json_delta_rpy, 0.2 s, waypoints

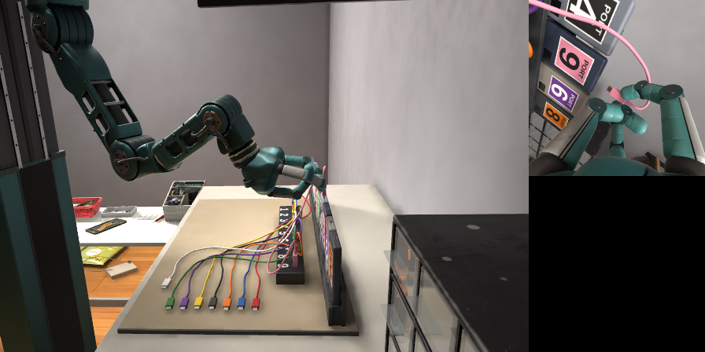R 682 -94 189, 91 18 -36, 36 6 93, 24, tips 0 30 106, 13 8 139, -14 8 139. Base. Camera 759 -858 436, -23 93 -27, 97 24 -3

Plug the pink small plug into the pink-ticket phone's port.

{"arm": {"position": {"x": 5.9, "y": 2.2, "z": -15.2}, "rotation": {"roll": -0.2, "pitch": 0.1, "yaw": 0.0}, "grip": 0.06, "thumb": {"thumb_x": 0.0, "thumb_y": 0.1, "thumb_z": -0.1}, "index": {"index_x": -6.8, "index_y": -3.6, "index_z": -4.4}, "middle": {"middle_x": 7.1, "middle_y": -4.1, "middle_z": -4.6}}, "base": {"forward": -0.1, "left": 0.0, "turn_left": 0.0}}
